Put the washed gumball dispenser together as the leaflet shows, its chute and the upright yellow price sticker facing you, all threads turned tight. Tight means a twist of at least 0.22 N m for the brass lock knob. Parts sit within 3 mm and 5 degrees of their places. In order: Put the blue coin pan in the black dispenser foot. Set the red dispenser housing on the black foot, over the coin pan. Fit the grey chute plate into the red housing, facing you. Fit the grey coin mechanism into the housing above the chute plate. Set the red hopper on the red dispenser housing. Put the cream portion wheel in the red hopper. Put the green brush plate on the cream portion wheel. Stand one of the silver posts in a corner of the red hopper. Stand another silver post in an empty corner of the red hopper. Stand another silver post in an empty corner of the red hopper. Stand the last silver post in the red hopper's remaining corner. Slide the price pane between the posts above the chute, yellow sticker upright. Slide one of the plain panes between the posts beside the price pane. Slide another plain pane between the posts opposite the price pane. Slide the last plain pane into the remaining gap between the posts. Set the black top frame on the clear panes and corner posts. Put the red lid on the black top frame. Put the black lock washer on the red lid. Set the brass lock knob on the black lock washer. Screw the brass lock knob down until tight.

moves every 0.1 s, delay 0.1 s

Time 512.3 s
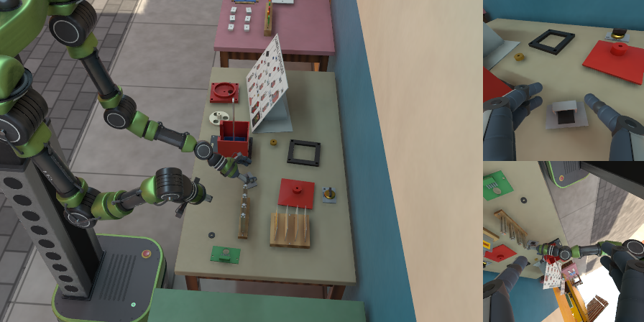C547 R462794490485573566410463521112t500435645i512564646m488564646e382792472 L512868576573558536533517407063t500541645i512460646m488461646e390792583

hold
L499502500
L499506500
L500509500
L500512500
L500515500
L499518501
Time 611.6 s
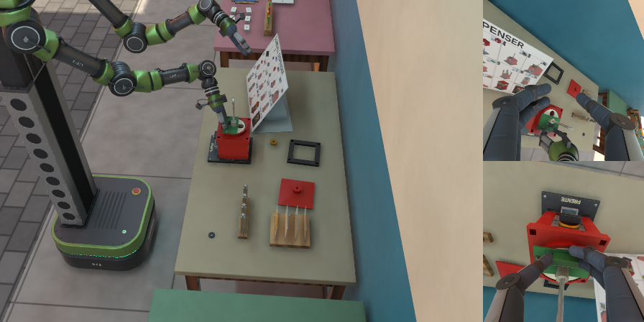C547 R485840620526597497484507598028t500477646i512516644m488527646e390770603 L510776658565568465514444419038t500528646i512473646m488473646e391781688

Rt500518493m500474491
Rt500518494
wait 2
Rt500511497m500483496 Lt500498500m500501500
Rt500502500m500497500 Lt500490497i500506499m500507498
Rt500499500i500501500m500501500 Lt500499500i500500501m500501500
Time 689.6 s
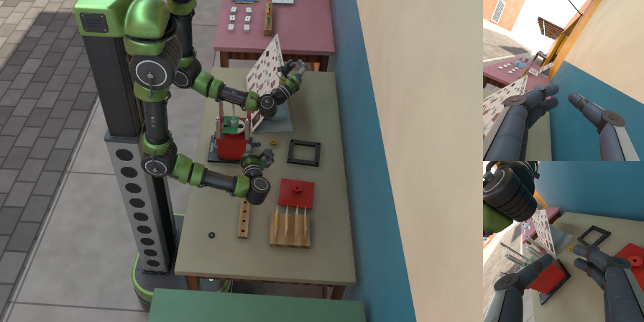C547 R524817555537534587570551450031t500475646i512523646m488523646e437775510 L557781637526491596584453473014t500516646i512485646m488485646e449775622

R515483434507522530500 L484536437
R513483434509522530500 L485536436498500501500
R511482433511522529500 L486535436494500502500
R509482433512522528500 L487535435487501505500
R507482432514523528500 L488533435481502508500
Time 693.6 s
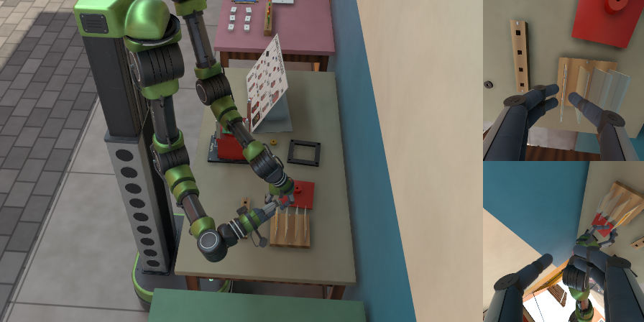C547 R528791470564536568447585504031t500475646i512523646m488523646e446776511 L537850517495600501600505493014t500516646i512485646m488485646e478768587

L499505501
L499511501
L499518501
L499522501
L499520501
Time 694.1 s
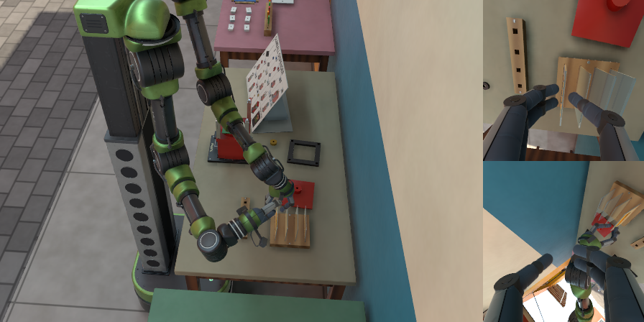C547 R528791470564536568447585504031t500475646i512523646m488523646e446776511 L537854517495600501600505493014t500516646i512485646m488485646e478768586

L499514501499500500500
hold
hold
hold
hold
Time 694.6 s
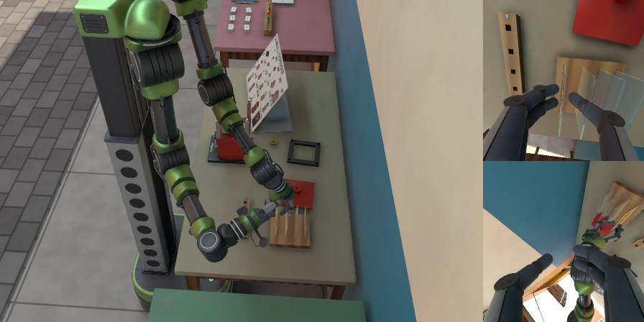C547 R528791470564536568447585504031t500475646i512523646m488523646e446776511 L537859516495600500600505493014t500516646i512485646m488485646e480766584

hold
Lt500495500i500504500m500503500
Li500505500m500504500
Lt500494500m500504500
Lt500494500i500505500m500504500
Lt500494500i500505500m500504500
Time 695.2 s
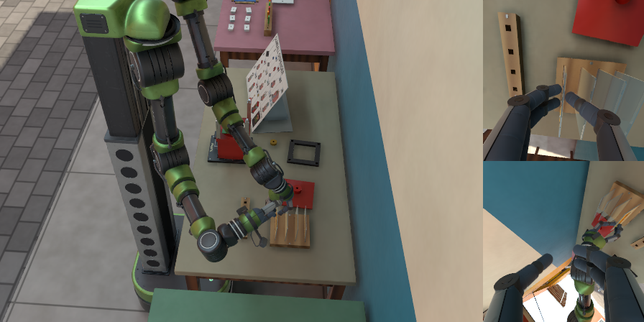C547 R528791470564536568447585505031t500475646i512523646m488523646e446776511 L537859516495600500600505493004t500510646i512489646m488489646e480766584

Li500505500m500504500
Lt500498499i500501499m500500501
Lt500487493i500510495m500509496
Lt500476485i500519490m500518491
Lt500469479i500525486m500525486
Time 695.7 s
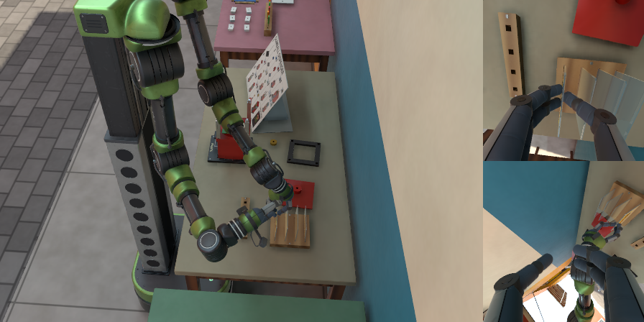C547 R528791470564536568447585504031t500475646i512523646m488523646e446776511 L537859517495600500600505493000t500506645i512491646m488491647e480766584

hold
Lt500472480i500525486
Lt500472481
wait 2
L499495501
L499490501
L497481503500500500500
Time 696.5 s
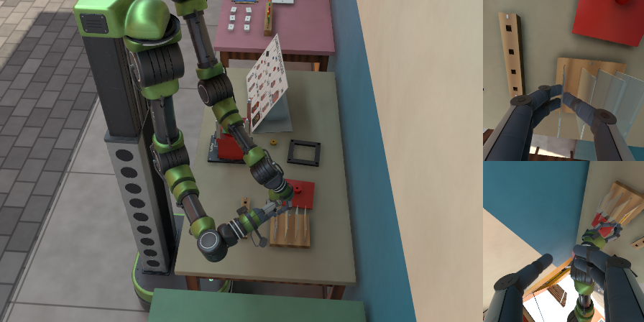C547 R528791470564536568447585505031t500475646i512523646m488523646e446776511 L537858517495600500600505493000t500505644i512492646m488492646e480766584

L494472506
L486462514500500501500
L478454523
L472450530
L468448535500501502500
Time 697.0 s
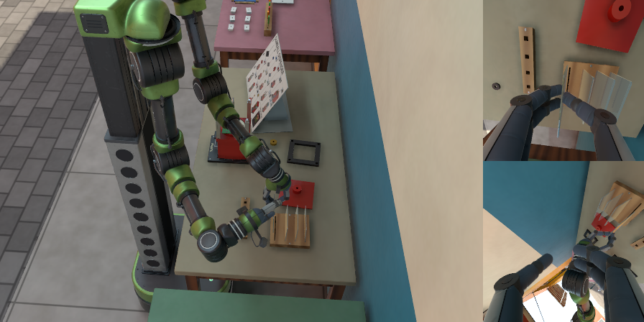C547 R528791470564536568447585505031t500475646i512523646m488523646e446776511 L533846521494600500600506493000t500505644i512492646m488492646e474770592

L467449537
L466450538501501502500
L466450538501501502500
L465451539
L465451539501500503500t500473482m500525485
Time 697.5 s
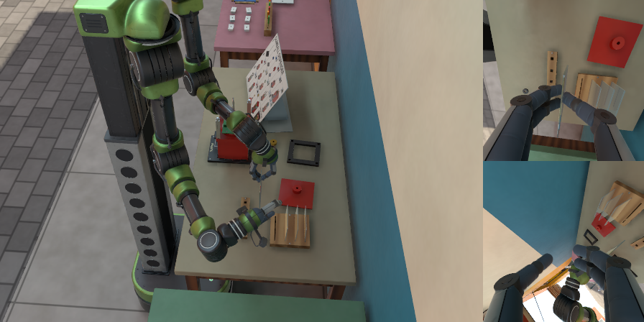C547 R528791470564536568447585505031t500475646i512523646m488523646e446776511 L521826535493600500599507492000t500505644i512492646m488492646e464775608

L465451539
L465451539501500503500
L465452540
L465452540501501502500
L465453539501501502500
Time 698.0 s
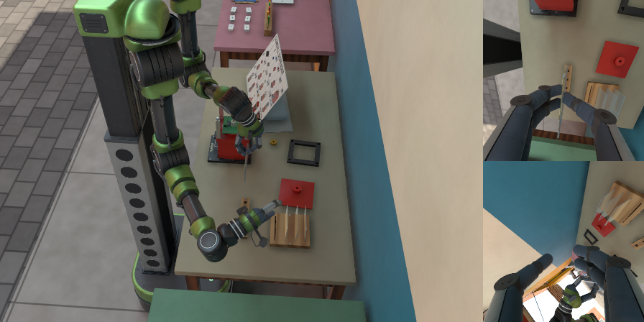C547 R528791470564536568447585505031t500475646i512523646m488523646e447776511 L507807550490600500599510492000t500505644i512492646m488492646e456776622

L467457536
L470462533
L475469527500500502500
L481476522
L486483516
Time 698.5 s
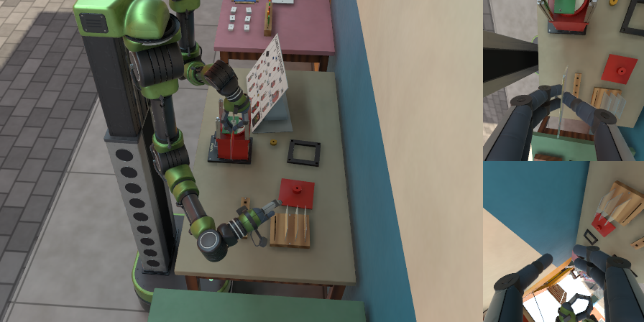C547 R528790470564536568447585504031t500475646i512523646m488523646e447776511 L496791562489599501599511491000t500505644i512492646m488492646e451775631

L490489511
L494493507
L496496504
hold
hold
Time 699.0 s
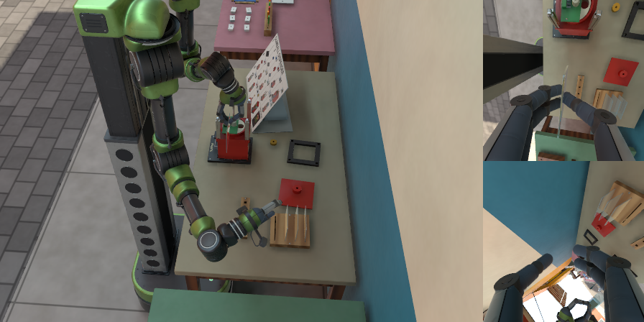C547 R528791470564536568447585504031t500475646i512523646m488523646e447776511 L492788566488599501599512491000t500505644i512492646m488492646e450774634

hold
hold
B498507500
B495518500
Lt500474483i500526486 B492531500
B489542500
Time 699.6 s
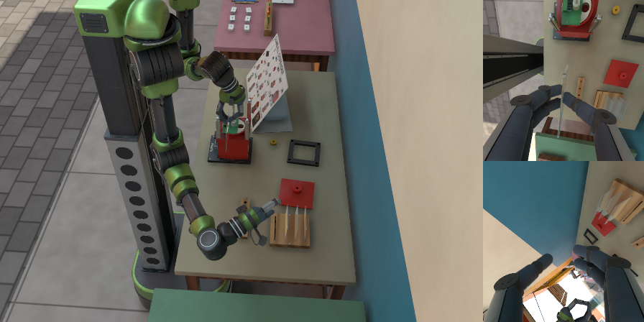C547 R527791473564536568447585505031t500475646i512523646m488523646e446776514 L492788569488599501599513491000t500505644i512492646m488492646e449774637

B486552500
B485559500
B484562500
B484561500
B485558501
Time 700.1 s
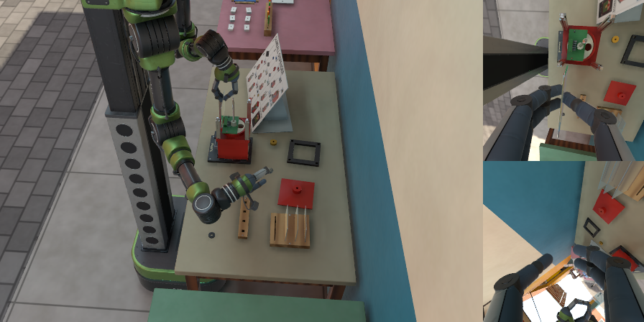C547 R522790506564536568447585504031t500475646i512523646m488523646e441776542 L486788602488599501599512491000t500505644i512492646m488492646e445774666

B486553501
B488545500
B491534500
B494522500
hold
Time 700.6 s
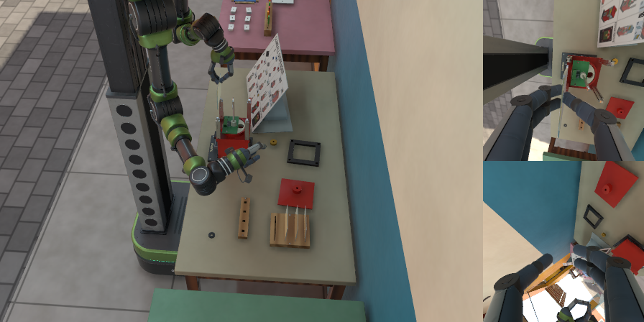C547 R518790531564536568447585504031t500475646i512523646m488523646e437776569 L482788627488599500599512491000t500505644i512492646m488492646e440774692

hold
hold
hold
hold
hold
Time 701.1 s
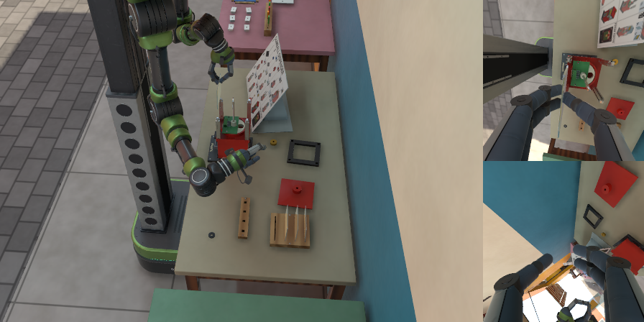C547 R518791529564536568447585505031t500475646i512523646m488523646e436776571 L482788625488599501599512491000t500505644i512492646m488492646e440774694

hold
hold
hold
hold
Lt500474484m500526484
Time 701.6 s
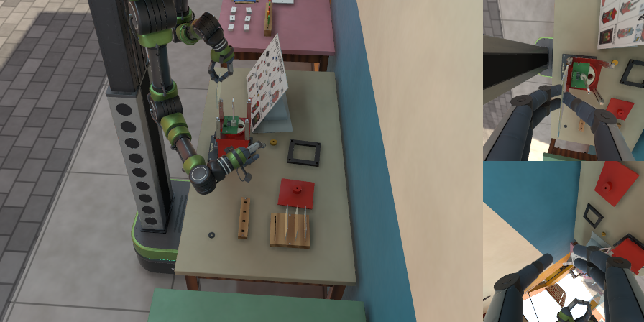C547 R517790531564536568447585504031t500475646i512523646m488523646e436776571 L482788627488599501599512491000t500505644i512492646m488492646e440774694

hold
hold
hold
L498506501
L498512500500500499500
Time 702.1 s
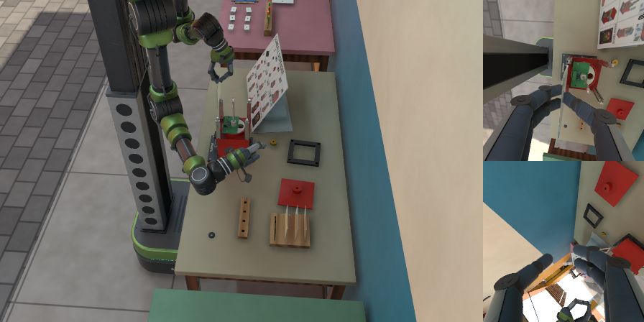C547 R517790531564536568447585504031t500475646i512523646m488523646e436776571 L482788626488599501599512491000t500505644i512492646m488492646e440774694

L497517500500499498500
L497517500
L497515500500499498500
L498511501
L499507500
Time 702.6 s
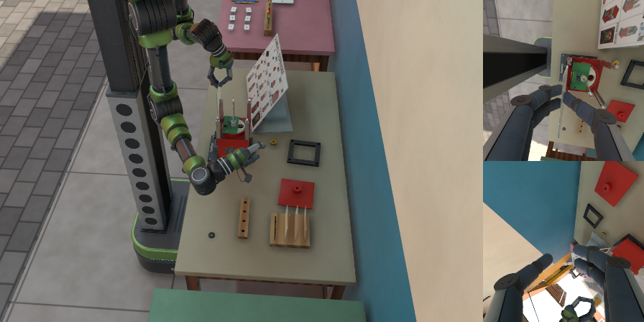C547 R517791531564536568447585504031t500475646i512523646m488523646e436776571 L481794626490599501599510492000t500505644i512492646m488492646e439773698

hold
hold
L499500501
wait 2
L499501501
L499503501
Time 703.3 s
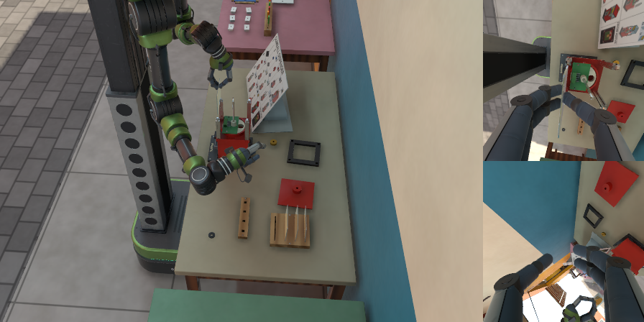C547 R517791531564536568447585504031t500475646i512523646m488523646e436776571 L482795626490599501599510492000t500505644i512492646m488492646e438773699

L499505501
L499505501
L499505501
L499505501
L499506501
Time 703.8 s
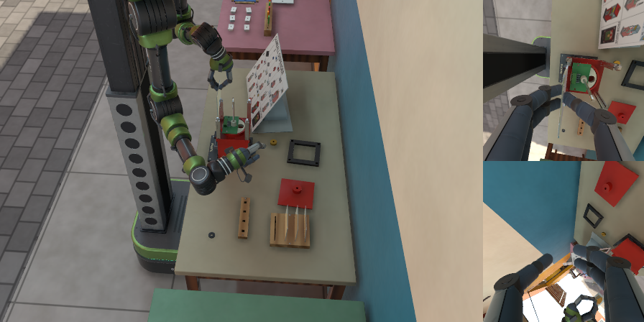C547 R517791531564536568447585504031t500475646i512523646m488523646e436776571 L481797626490599501599510492000t500505644i512492646m488492646e438773700

L499506501
Lt500475485i500526485
hold
L499501500
hold
hold
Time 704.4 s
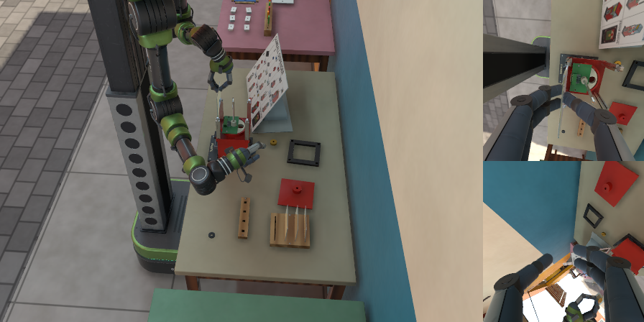C547 R517791531564536568447585504031t500475646i512523646m488523646e436776571 L481799626490599501599510492000t500505644i512492646m488492646e438773701

L499500501
hold
L499498501
L499496501
L499494501501501499500
L499492500
hold
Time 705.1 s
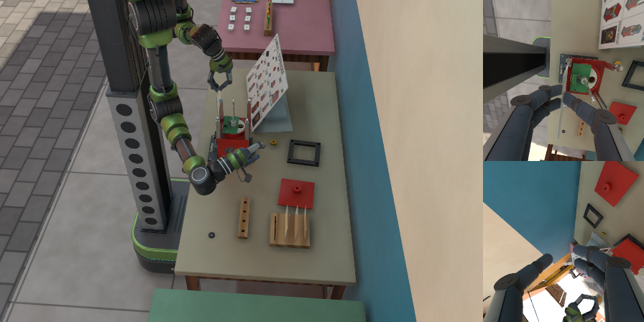C547 R517790531564536568447585504031t500475646i512523646m488523646e436776571 L481798626490600501599510492000t500505644i512492646m488492646e438773701

L499497500500500500500
L499502501
L499505501
L499507501
L499507501
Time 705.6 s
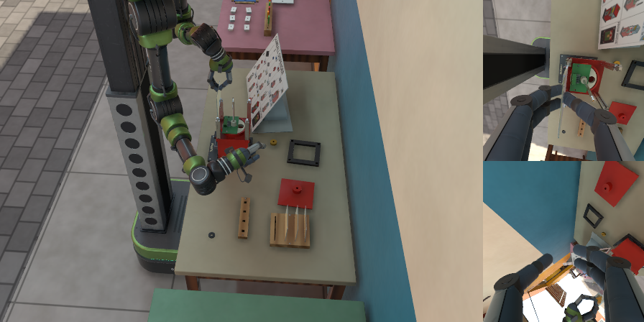C547 R517791531564536568447585504031t500475646i512523646m488523646e436776571 L481798626490600502599510492000t500505644i512492646m488492646e438773700

L500507501
L500507501
L499507500
L499507500
L499506500
